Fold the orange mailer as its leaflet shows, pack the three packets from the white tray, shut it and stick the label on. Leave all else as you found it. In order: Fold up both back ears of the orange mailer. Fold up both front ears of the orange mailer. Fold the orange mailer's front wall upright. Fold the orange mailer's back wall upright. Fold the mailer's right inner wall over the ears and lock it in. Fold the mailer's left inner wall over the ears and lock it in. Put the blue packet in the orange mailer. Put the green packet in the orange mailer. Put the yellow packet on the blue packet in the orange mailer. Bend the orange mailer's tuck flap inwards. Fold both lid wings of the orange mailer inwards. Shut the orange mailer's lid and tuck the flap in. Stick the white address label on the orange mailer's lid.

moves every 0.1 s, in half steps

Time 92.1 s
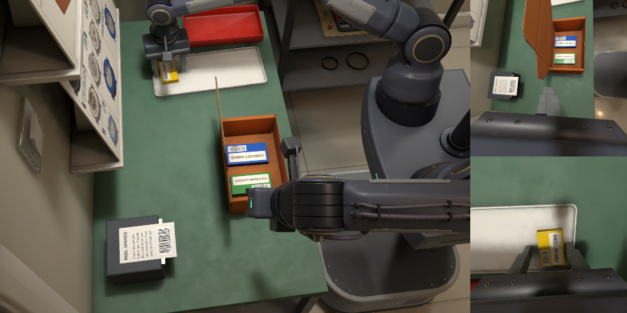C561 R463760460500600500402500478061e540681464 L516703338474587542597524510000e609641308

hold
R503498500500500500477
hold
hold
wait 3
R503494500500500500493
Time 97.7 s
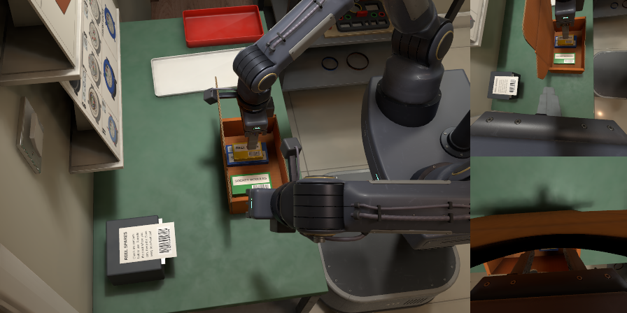C561 R514739396500600500487500599053e572642436 L516703338474587542597524510000e609641308

R503438559483442489500
R502436561480436489497
R503438559480436489500
R500440557481438492500 L498496506
R491446549478440498500 L472484531
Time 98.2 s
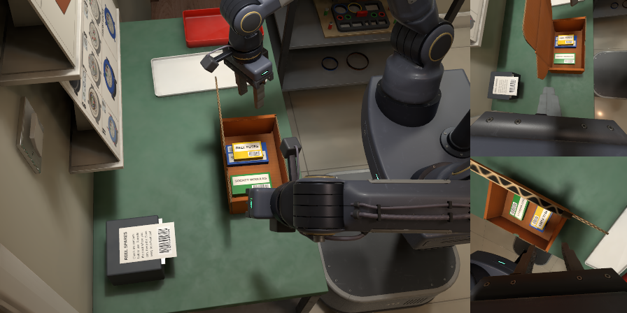C561 R515722412513598486436519574047e573640454 L515703338474587542597524510000e608642308

R481454536472444506500 L445470561
R470464524467446515500 L427462580
R463472514464452522497 L426462581
R459476506461454525497 L429464584
R458478501460454527500 L435472589
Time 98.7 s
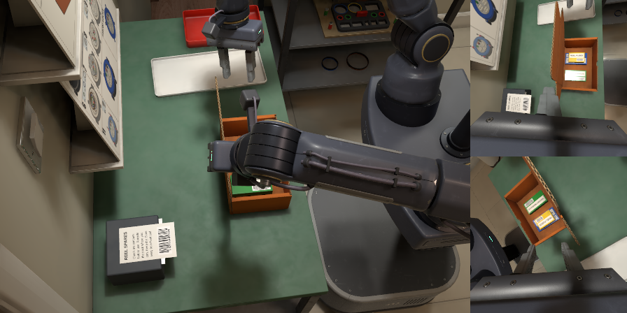C561 R507713417511593464408523531047e573642465 L499695356474587542597524510000e590647313

R456480500460456527500 L451490597
R460482498462458528496 L469508604
R469502485465462523500 L481520611
R480522471472470518500e467528506 L486524602
R489522476484484510500 L492518566
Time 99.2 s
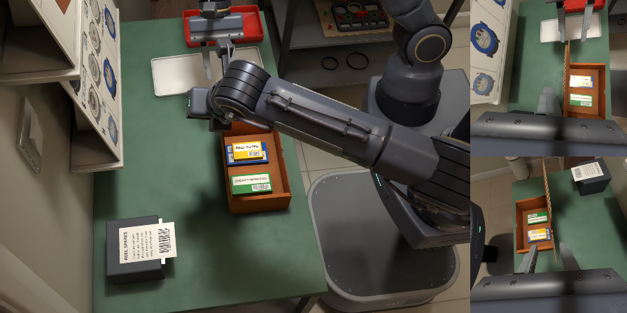C561 R497712415509580441400506493040e566649471 L490697383474587542597524510000e577650325

hold
hold
R504498498
hold
hold
hold
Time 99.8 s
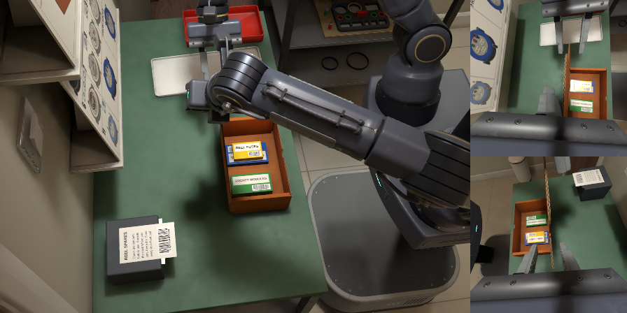C561 R497713414509579439401504490040e565649471 L490698386474587542597524510000e576650326

R503500497 L501498498
hold
hold
hold
R507520482500498500490 L510502500
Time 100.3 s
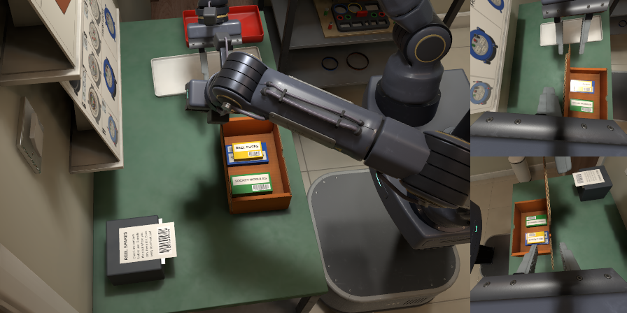C561 R497714413509579439401504490040e565649471 L490698386474587542597524510000e575650326

R508542465500498500474 L516508503
R509548461500500500500 L519510502
R507536469500502500460 L517510501
R505520484 L513504500
L507500501
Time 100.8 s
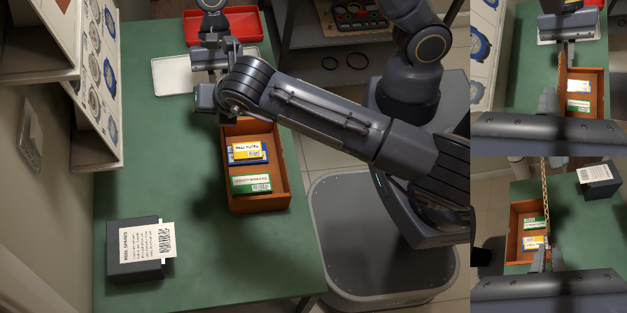C561 R498723406509579439401504490004e562651469 L493700386474587542597524510000e578649325

hold
L506498499
L517498501
L533496504
L542498506
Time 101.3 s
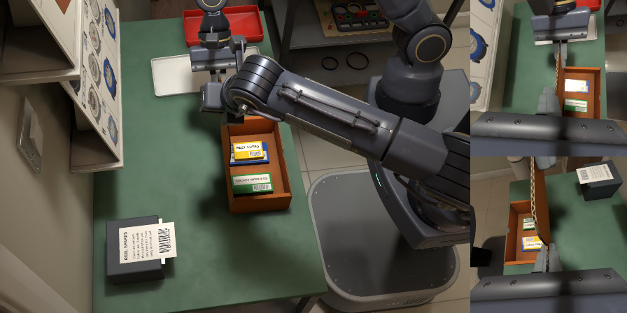C561 R498723406509579439401504490002e562651469 L497700387474587542597524510000e581647324

L542502506
R500498500500500500500 L540508504
R500498500 L540514504
L539524503
L534532502e510500488
